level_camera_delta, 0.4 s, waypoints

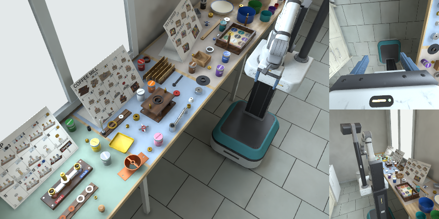R 508 1081 1029, 0 100 0, -83 0 56, 85. Base. Camera 1410, 0 78 62, 100 0 0

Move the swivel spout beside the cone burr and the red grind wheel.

R367568496500500501449
